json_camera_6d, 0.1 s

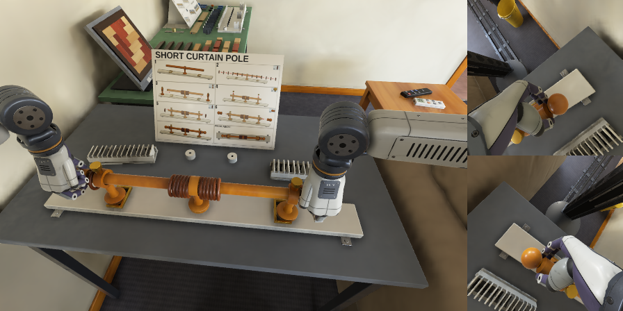R 195 94 533, 7 15 99, -4 99 -15, 30, tips 14 24 124, 25 67 125, 7 71 125, -10 43 56, -22 42 51. L -385 52 573, 4 15 99, 10 -98 14, 30, tips 15 -24 124, 23 -66 125, 4 -71 125, -10 -43 55, -22 -42 50. Base. Camera 559, 0 -69 -72
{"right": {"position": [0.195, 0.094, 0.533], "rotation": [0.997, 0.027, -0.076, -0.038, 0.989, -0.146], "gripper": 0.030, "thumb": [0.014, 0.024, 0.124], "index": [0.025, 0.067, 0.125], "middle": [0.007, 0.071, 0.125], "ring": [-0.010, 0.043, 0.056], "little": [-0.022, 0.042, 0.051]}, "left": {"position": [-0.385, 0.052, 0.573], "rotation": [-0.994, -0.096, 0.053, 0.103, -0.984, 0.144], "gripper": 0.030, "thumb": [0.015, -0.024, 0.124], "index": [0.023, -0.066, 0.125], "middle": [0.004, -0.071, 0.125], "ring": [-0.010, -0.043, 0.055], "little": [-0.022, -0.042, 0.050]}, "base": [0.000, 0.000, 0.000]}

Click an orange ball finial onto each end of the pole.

{"right": {"position": [0.197, 0.094, 0.532], "rotation": [0.996, 0.029, -0.079, -0.041, 0.988, -0.148], "gripper": 0.016, "thumb": [0.016, 0.036, 0.120], "index": [0.024, 0.061, 0.124], "middle": [0.007, 0.064, 0.123], "ring": [-0.010, 0.044, 0.056], "little": [-0.021, 0.041, 0.051]}, "left": {"position": [-0.385, 0.052, 0.572], "rotation": [-0.995, -0.090, 0.050, 0.097, -0.985, 0.144], "gripper": 0.015, "thumb": [0.016, -0.036, 0.121], "index": [0.022, -0.060, 0.123], "middle": [0.004, -0.064, 0.123], "ring": [-0.010, -0.043, 0.056], "little": [-0.022, -0.042, 0.050]}, "base": [0.000, 0.000, 0.000]}
